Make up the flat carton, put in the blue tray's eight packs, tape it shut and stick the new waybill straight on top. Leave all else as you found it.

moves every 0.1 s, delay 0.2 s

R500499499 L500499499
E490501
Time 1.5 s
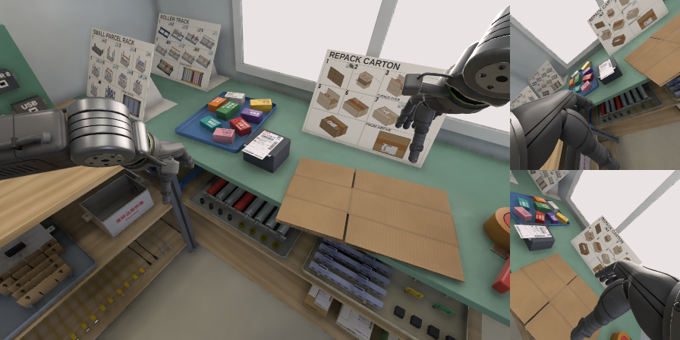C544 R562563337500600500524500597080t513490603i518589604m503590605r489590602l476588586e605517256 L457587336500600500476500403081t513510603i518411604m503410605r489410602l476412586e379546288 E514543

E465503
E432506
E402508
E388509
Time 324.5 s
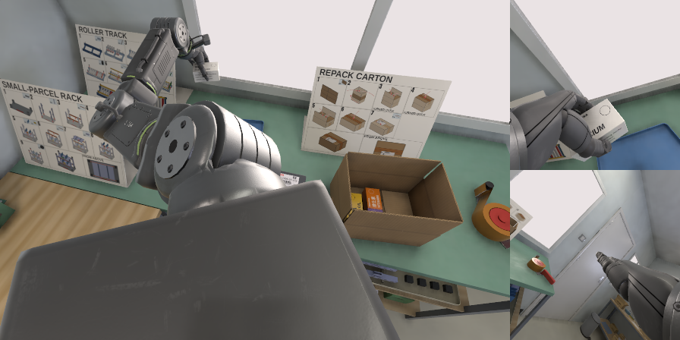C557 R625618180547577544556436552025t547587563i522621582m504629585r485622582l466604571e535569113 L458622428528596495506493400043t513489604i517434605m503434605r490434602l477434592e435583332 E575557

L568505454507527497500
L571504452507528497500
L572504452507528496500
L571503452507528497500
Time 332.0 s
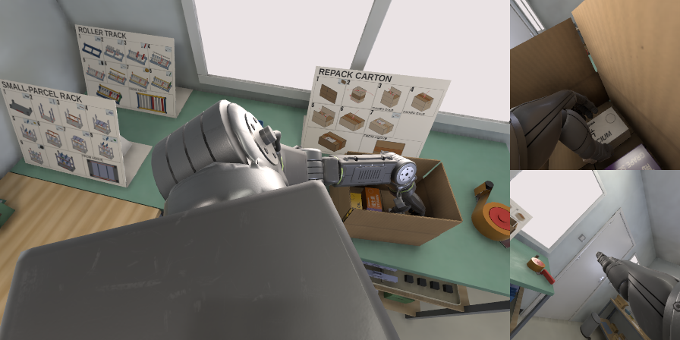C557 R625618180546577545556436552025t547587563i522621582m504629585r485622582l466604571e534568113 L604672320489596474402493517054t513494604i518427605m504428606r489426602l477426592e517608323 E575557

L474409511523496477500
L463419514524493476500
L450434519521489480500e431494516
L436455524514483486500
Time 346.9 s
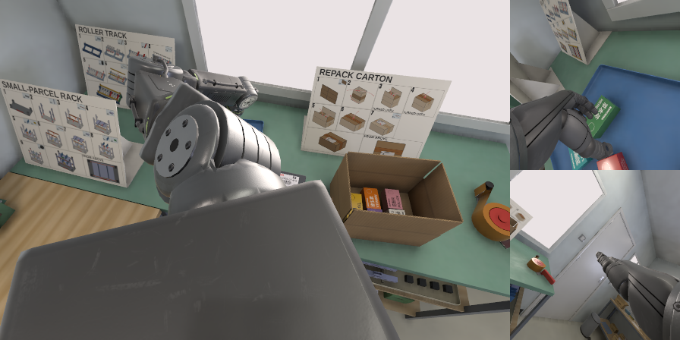C557 R625618180547577544556436552025t547587563i522621582m504629585r485622582l466604571e535569113 L469664401514598488591482463051t513493605i517429605m503429605r489428602l476427592e448574348 E575557

L489501501502496501500
hold
hold
L498508498500499500500t500503500i500497500m500496500r500497500l501499500
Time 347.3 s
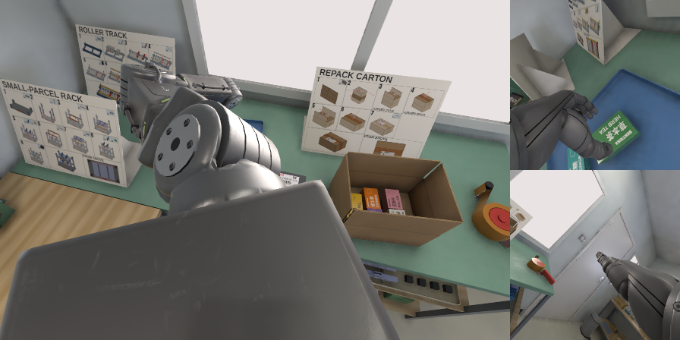C557 R625618180547577544556436552025t547587563i522621582m504629585r485622582l466604571e535569113 L459665404513599496596486475051t513493605i517429605m503429605r489428602l476427592e445576345 E575557

L497516496500498500500t500507500i500493500m500492500r500492500l501496499
L497523495r500493500
L497526495l500497499
L498527496500499500500l500497499
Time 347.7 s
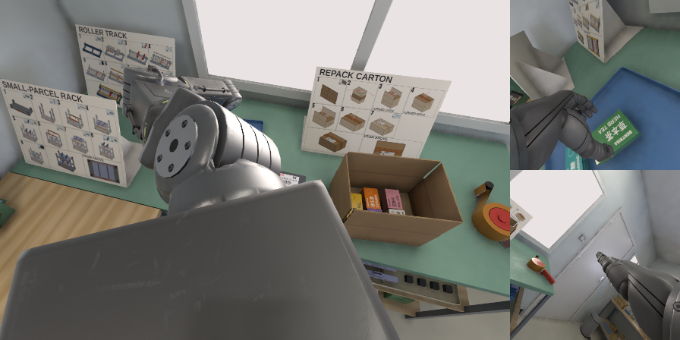C557 R625618180547577544556436552025t547587563i522621582m504629585r485622582l466604571e535569113 L459668403513599496596486477060t512497605i517424605m503424605r489424602l477424591e446577345 E575557

L499527498
L499528499
L499526499l499499500
L500519499501500500500
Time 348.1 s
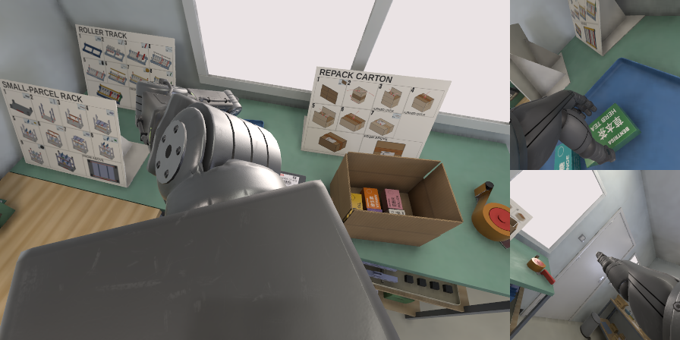C557 R625618180547577544556436552025t547587563i522621582m504629585r485622582l466604571e535569113 L458677402513599496597486478066t513500605i517422605m503421605r489421602l477420590e449583344 E575557

hold
L500504500
hold
hold
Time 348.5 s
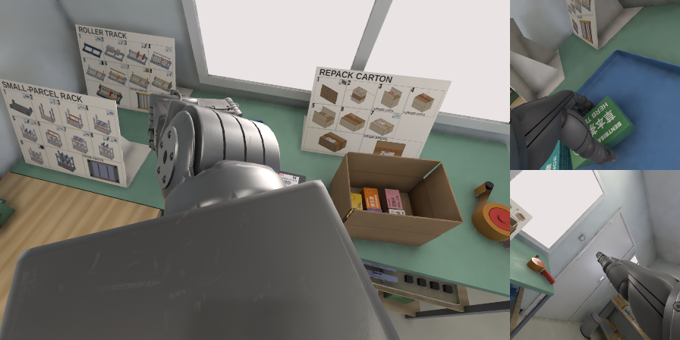C557 R625618180547577544556436552025t547587563i522621582m504629585r485622582l466604571e535569113 L458682402513599497597486478066t513500605i517422605m503421605r489421602l476420590e454589342 E575557

hold
Lt500495500i500506500m500506500r500506500l501505502
Lt500490500i500512500m500511500r500511500l501510502
Lt500489500i500512500m500512500r500512500l500511502
Lt500491500i500505500m500505500r500505500l500505500
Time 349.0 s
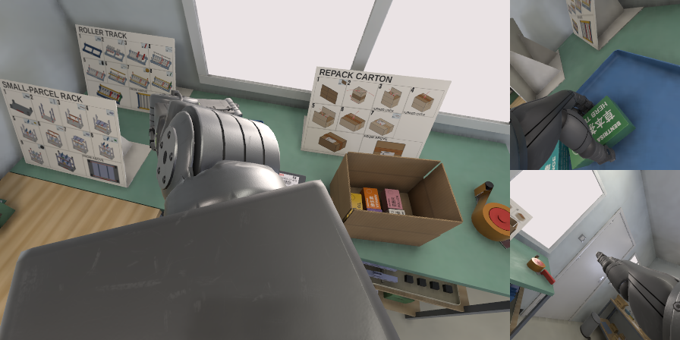C557 R625618180547577544556436552025t547587563i522621582m504629585r485622582l466604571e535569113 L458683402513599497597486478061t513498605i517425605m503424605r489424602l477422591e454589343 E575557

Lt500501500i500501500m500499500r500505500l500504500
Lt501484498i500508499m500503499r500502500l500503500
Lt502469493i500517497m500508498r500504500
Lt503458487i500522495m500512497r501505499
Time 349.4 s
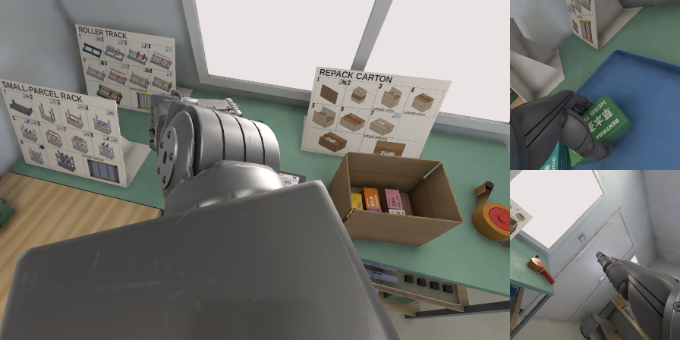C557 R625618180547577544556436552025t547587563i522621582m504629585r485622582l466604571e535569113 L458683402513599497597486478051t513494605i517431605m503430605r489432602l477431592e454589342 E575557

Lt502461488r501506499
Li500524495m500514498l500501500
Lt501467491i500521496m501512498r500505499
Lt500473494i500518498m501510499
L499498499t499479496i499514498m501508498r500503500
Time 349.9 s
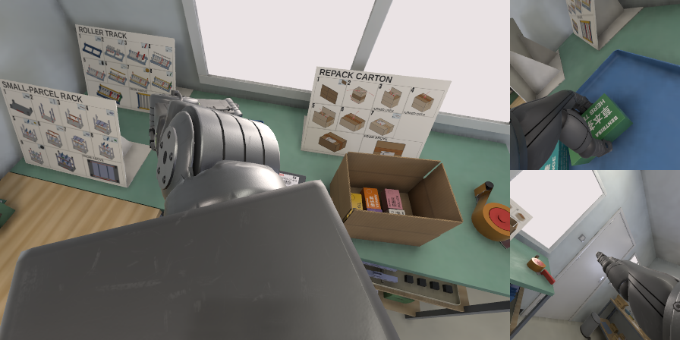C557 R625618180547577544556436552025t547587563i522621582m504629585r485622582l466604571e535569113 L458683402513599497597486478045t514490604i518432605m503432605r489432602l477433592e454589343 E575557

L499496499t498485498i499511499m500506499r500502500
L500490500t498488499i500509499m500505499
L501482500500501499500t498489499i500508499
L508474502501503497500t499485498i500510499
L517467504503508493500t500476496i500513498m500507499
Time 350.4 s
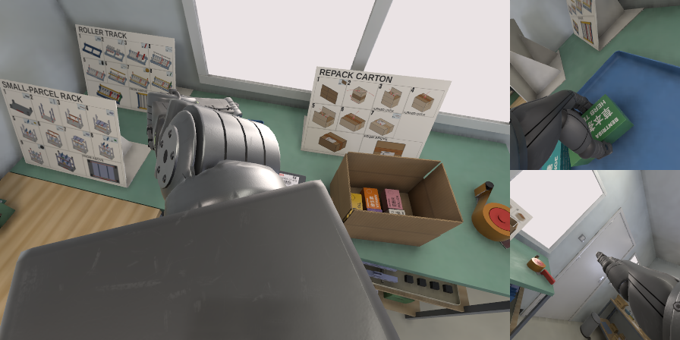C557 R625618179547577544556436552025t547587563i522621582m504629585r485622582l466604571e535569113 L458681402513599497597486478047t513492604i517432605m503432605r489432602l477434592e453589342 E575557

L531463508506514487500t501469493i500516497m500509498r501504499e476468502
L547463512510521481500t502468493i500517497e475476496
L562465514514527476500t501470493e476498483
L574467514519532474500t501472494i499516497e481513478
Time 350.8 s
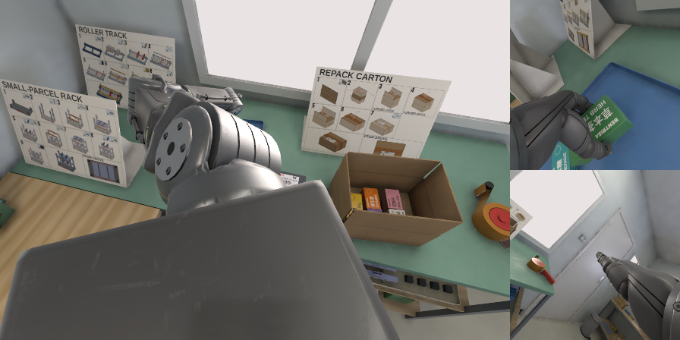C557 R625618180547577544556436552025t547587563i522621582m504629585r485622582l466604571e535569113 L465671404521598499593480468046t512491604i518433605m503432605r490432602l477433592e447581343 E575557

L580467511523534474500t501474496i499515498m500508499r500503500
L584466505527534477500t501477496i500514498m500507499
L585465496529533481500t500479497i500512498
L584463486531533486500t500481498i500511499m501506499r500502500
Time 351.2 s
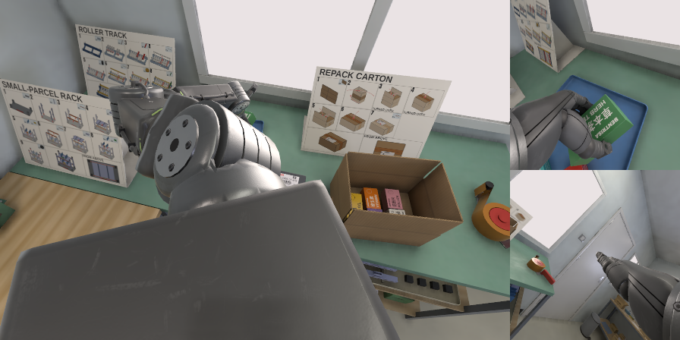C557 R625618180547577544556436552025t547587563i522621582m504629585r485622582l466604571e535569113 L488661408547588505569467435046t512491604i517432605m503432605r490432602l477433592e441581339 E575557

L582462474531532493500t500483498l501500500e502525482
L578461463531531500500t500482498e505524484
L575460453530530506500t501478497i500513498m500507499r500503500e507518490
L570460444528530511500t501475496i500514498l499500500e508511498
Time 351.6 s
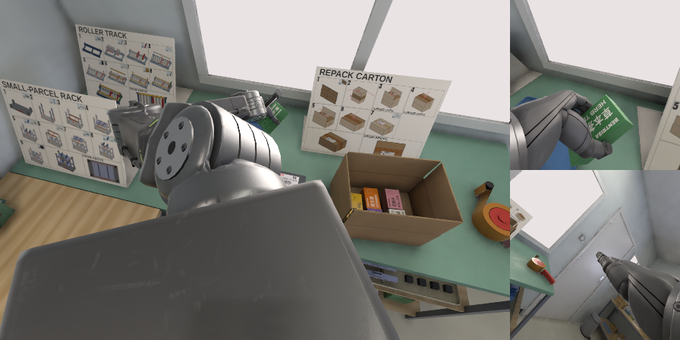C557 R625618180547577544556436552025t547587563i522621582m504629585r485622582l466604571e535569113 L515649404561578512537485408047t512492604i517432606m504432605r489432602l477433592e440588333 E575557

L566461437527531516500t501474495m500508498e511501509
L562463432525533520500e515491522
L559466429523535523500t501475496e522481533
L557470428521538525500e531473543
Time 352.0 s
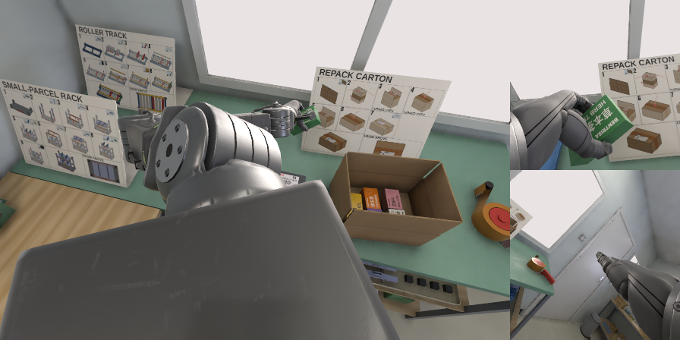C557 R625618180547577544556436552025t547587563i522621582m504629585r485622582l466604571e535569113 L536637387556581518505518402046t513491604i518433606m503432605r489432602l477433592e442592332 E575557

L554475428519541525500e539466548
L551480430518544525500t501477496m500507499l500501500e547462548
L548486435516547523500
L545491441515550521500
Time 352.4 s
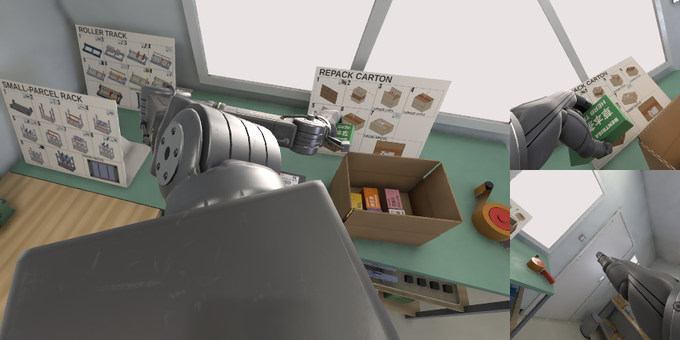C557 R625618180547577544556436552025t547587563i522621582m504629585r485622582l466604571e535569113 L554628364540590518460535416046t513491604i518433606m503432605r489432602l477433592e450585343 E575557

L542496449513552518500
L541500455512553515500
L540504461510554512500t501478497i499513498
L540507465509555509500
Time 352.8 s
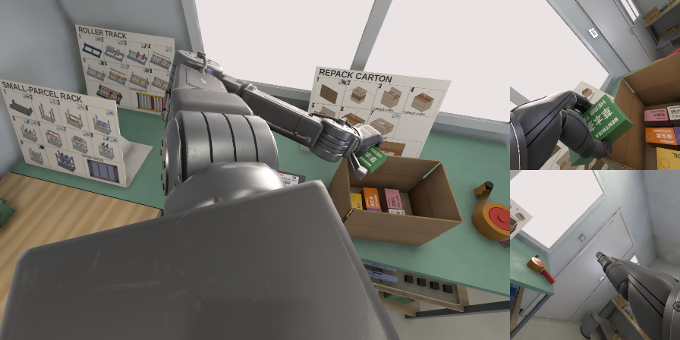C557 R625618180547577544556436552025t547587563i522621582m504629585r485622582l466604571e535569113 L568626345528595516416532455046t513491604i518433606m503432605r489432602l477433592e465576355 E575557

L533505473506546506500
L522502484504531502500
Lt500477496l500501500
hold
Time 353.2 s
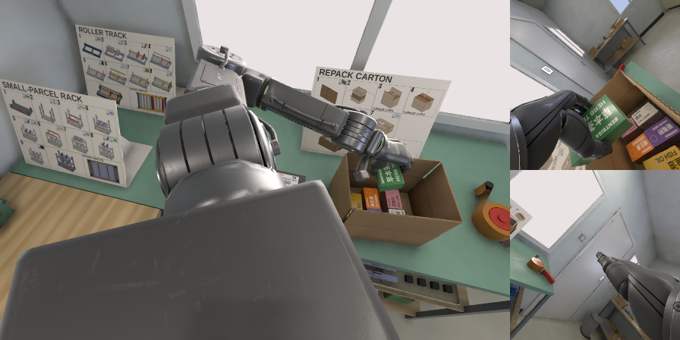C557 R625618180547577544556436552025t547587563i522621582m504629585r485622582l466604571e535569113 L579629334524596511403523509047t513492605i517432605m503432605r489433602l477434592e476575357 E575557

hold
hold
L496521501498500511500
L492544502497500522500
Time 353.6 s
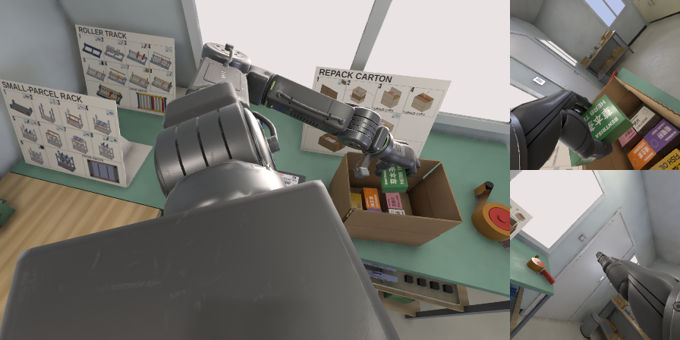C557 R625618180547577544556436552025t547587563i522621582m504629585r485622582l466604571e535569113 L581628333526596510404524518046t513491604i517432605m503432605r489433602l477434592e479574358 E575557

L489562502497500531500
L488568501497501533500
L488568500497501531500
L489565500497501526500
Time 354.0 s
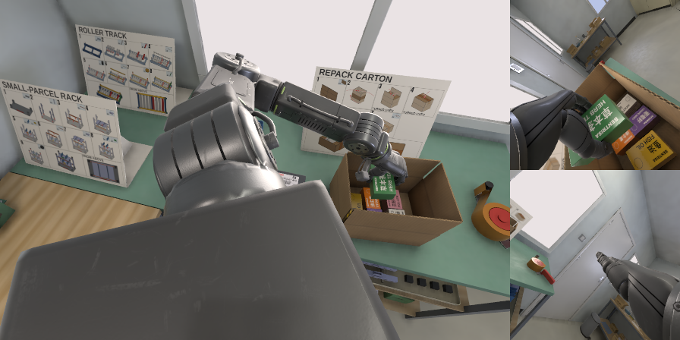C557 R625618180547577544556436552025t547587563i522621582m504629585r485622582l466604571e535569113 L578642334504600507401502517046t513491604i517432605m503432605r489433602l477434592e483578356 E575557

L491557499498500518500
L494547499499500510500
L497536499
L498527500
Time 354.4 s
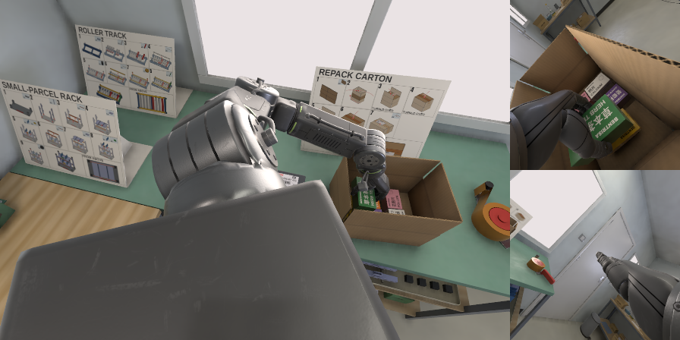C557 R625618179547577544556436552025t547587563i522621582m504629585r485622582l466604571e534569113 L574664334475597504405475518046t513491604i517432605m503432605r489433602l477434592e494590350 E575557

L499516500501500500500t499476496i500514498r500503499
hold
L499502500
hold
